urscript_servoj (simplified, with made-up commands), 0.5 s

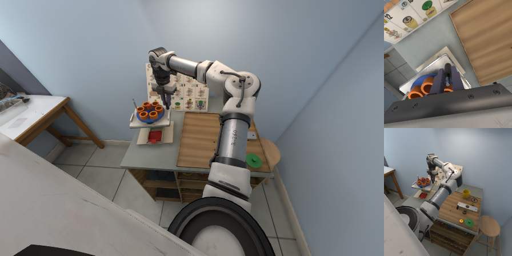R joints -1 108 -95 77 -71 89 72, 693 384 983, 0 0 -100, 9 -100 0, 17. Torso joints 609. Base. Camera 242 33 1399, 61 28 -74, 41 -91 0
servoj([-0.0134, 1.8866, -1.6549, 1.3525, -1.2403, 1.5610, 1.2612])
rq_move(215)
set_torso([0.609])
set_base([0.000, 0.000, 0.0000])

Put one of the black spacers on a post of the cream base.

servoj([-0.0136, 1.8875, -1.6537, 1.3514, -1.2395, 1.5630, 1.2604])
rq_move(188)
set_base([0.000, 0.000, -0.0001])
